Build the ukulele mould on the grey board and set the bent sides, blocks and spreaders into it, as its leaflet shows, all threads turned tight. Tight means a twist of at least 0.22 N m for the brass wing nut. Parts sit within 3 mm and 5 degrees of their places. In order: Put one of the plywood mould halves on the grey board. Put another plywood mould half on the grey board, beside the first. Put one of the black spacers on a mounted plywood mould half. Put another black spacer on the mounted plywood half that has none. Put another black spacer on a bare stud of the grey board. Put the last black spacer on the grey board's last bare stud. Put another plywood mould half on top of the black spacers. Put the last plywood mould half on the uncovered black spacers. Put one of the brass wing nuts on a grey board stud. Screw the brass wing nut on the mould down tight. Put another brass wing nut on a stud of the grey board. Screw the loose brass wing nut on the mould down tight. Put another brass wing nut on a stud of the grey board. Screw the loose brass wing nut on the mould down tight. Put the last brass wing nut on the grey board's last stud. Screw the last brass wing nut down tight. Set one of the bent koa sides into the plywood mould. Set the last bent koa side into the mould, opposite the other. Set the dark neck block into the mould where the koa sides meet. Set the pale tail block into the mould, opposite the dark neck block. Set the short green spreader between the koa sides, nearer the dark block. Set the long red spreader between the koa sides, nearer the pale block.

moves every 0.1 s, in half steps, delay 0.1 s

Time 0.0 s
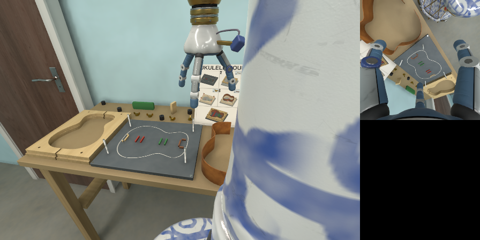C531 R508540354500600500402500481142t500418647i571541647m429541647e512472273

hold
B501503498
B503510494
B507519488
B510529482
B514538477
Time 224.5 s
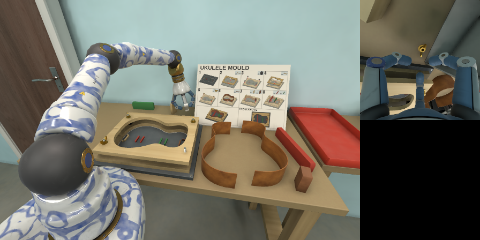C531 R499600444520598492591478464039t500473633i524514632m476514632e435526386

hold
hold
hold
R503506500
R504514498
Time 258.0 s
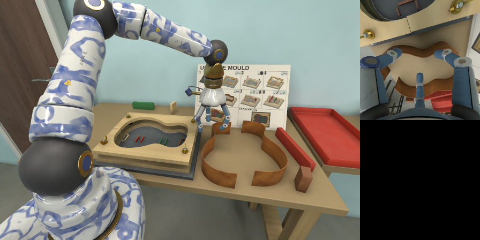C531 R521586385499600499581501559070t500451647i535520647m466519647e445498367

R511500509503484500500t500512500i489494500m510494500
R503500502t500512500i495497500m505497500
Rt500512500i495497500m504498500
Rt500509500i499499500m501500500
Rt500504499i491495497m509495497
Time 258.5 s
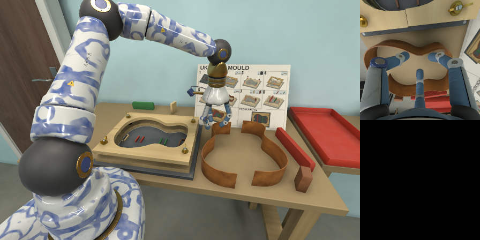C531 R524586386500600501574500567042t500468647i524514647m477513647e448499367

Rt500501500i499500500m501500500
R500506500t500502499i497499499m502499499
R500516500t500509498i492495497m508495497
R498530499t500503501i502501501m498501501
R498540499t500503500i497498499m503498499
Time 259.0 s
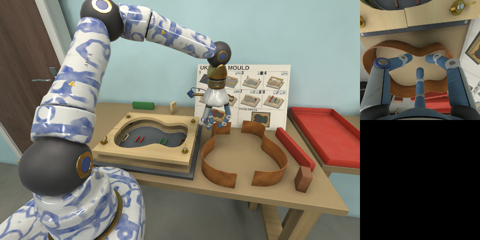C531 R524589386500600501574500567026t500475645i517510645m483510645e449499368

R500542497498498499500t500498501i506504502m494504502
R501540498
R503532500500500500500
R507524498
R507514498
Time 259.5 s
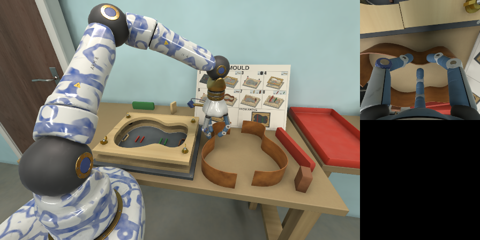C531 R524598386500600500574500567034t500475646i522513646m478513646e451503370

R505506496m499500500
hold
R501500498
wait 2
Rm506497501
hold
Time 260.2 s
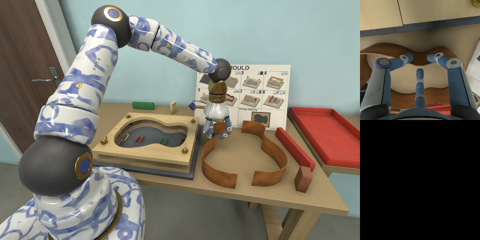C531 R525600385500600500574500567035t500475646i522513646m478513646e452504371

Rm506497501
Rm507496500
Rm507495499
Rm508495498
Rm509495497
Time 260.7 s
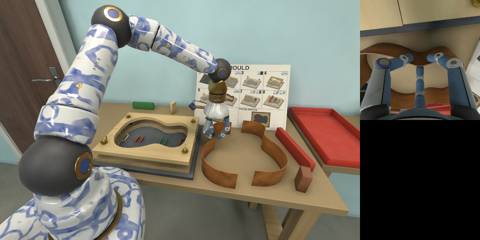C531 R525600385500600500574500567028t500474646i522513646m487507647e452504371

Rm508496497
Rm508495497
Rm509495496
Rm510494495
Rm511494494
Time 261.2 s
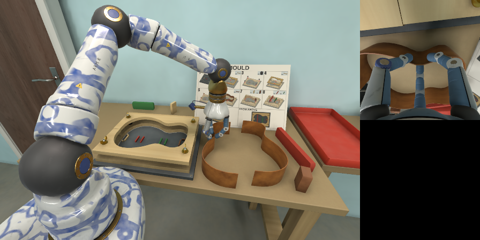C531 R525600385500600500574500567024t500474646i523512647m493504646e452504371

R500498500i498501500m512493493
R500486500m512493492e493500502
R500472500
R500448500
R499428502500502500500
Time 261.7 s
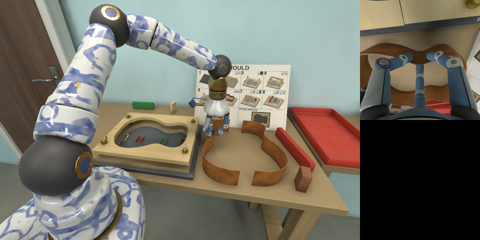C531 R525596385500600500574500567024t500473646i524511647m494503646e451503371

R492414504500508500500
R483412509500516500500
R465418519500532500500e459480488
R449426527499548502500e445488496
R434440533499560502500e438494498
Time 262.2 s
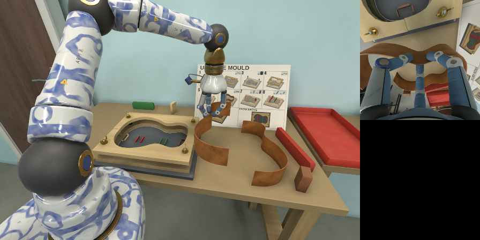C531 R518573389500600501587499549024t500473646i524511647m494503645e441495365

R430452535499566502500e436500501
R428466535500568500500e435506506
R426476537500568500500e437512507
R426488537499568502500e437518510
R428500538500568503500e440524512
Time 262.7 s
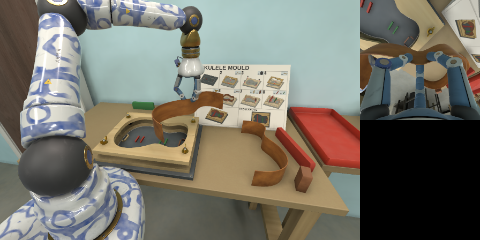C531 R499564398501600500600500491024t500473646i524511647m495503645e424497366

R429514536502568501500e439532514
R428526535500568500500
R429536534500568500500
R434542533502562501500
R449546524502550501500
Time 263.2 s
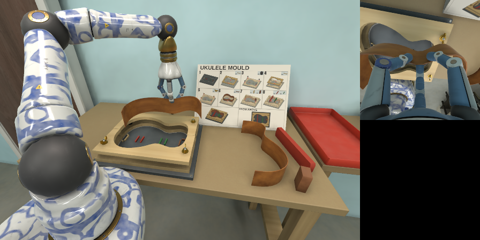C531 R483570406501600500580499440024t500473646i524511647m495503645e411504369

R464544518500534503500
R481538508499518502500e483526512
R495532504500506500500
R500522500
R500514500
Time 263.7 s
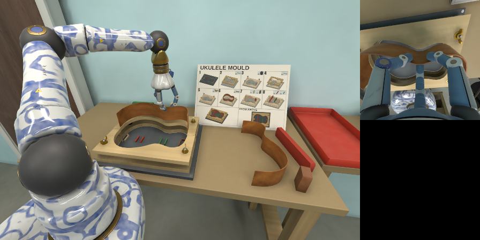C531 R476581410500600500565500424023t500473646i524510647m495503645e404512371

R500506500
hold
hold
R500500497502502501500
R500502497500506503500
R501504496500506503500
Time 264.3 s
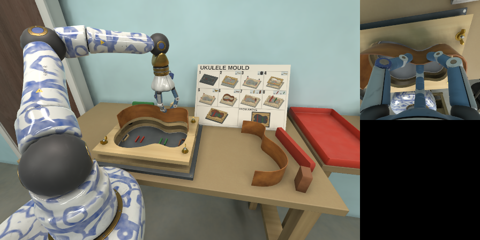C531 R476582410500600501565501424023t500473646i524510647m495503645e404512371

R501504496500504503500
hold
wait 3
R500500500
R500502500502502501500
R501506498502502504500
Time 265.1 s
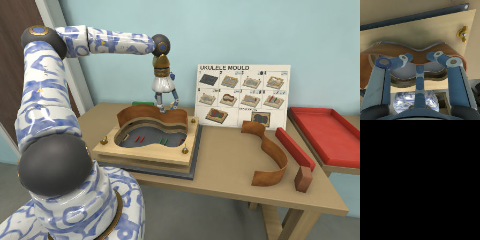C531 R476583409498600501563502422023t500473646i524510647m495503645e404512372

R501506498
R503504500500500503500
R501504498
hold
R503502500
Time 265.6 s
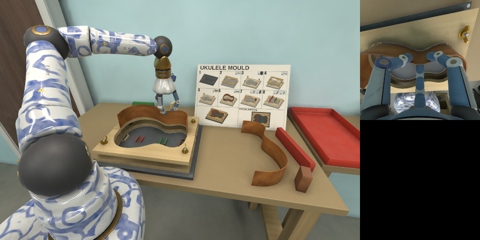C531 R476584409496600502562504422023t500473646i524510647m495503645e406512372

R502502501
R502504501
R500506500
R498506499
R498506499500500497500
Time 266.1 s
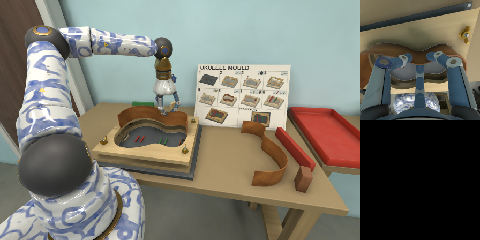C531 R476585409496600502562504422023t500473646i524510647m494503645e406512373

R497504500
R497502500500500497500
hold
R500500500
hold
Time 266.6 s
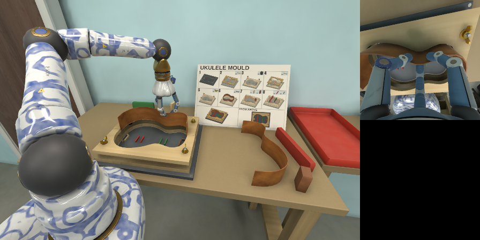C531 R476586409498600501562502422023t500473646i524510647m494503645e404513372

R500500500
hold
R500502500
R500506500
R500514500
R500520500
R500524500e494516508
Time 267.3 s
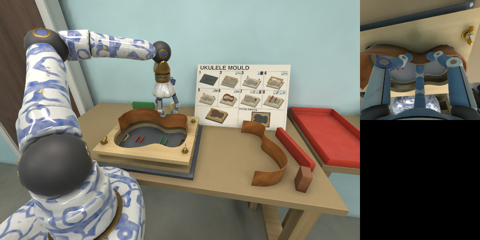C531 R476588409498600501562502422023t500473646i524510647m494503645e404514373

R498522499
R498520499498498499500
R500516500
R502514501
R502512501
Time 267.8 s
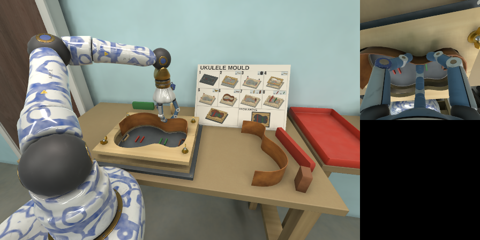C531 R476594409498600500563501422023t500473646i524510647m494503645e404517375

R500510503
R500510503
R500508503
hold
Rm503499498
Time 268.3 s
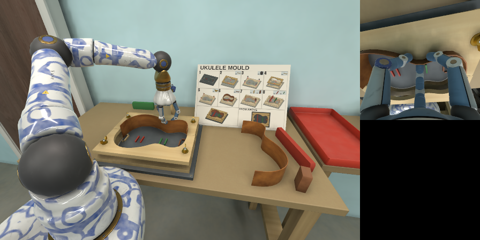C531 R476596409498600501563501422023t500473647i524510646m494503645e404518375

Rm505498496
R500502500502500501500m506498496
Rm508496495
R500502500i499502500m511495493
Ri499501500m505497497
R500502503i500500501m499500500
Rt500499500i501500500m499501500
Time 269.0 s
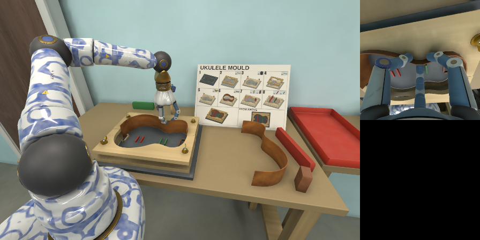C531 R476596410498600501563502422024t500474646i523511646m494504645e404518375

R500502503t500498500i502501500m499501500
R500502503t500496500i504501500m499501500
Rm499501500
R502498501i504502501
R502490501i504502501
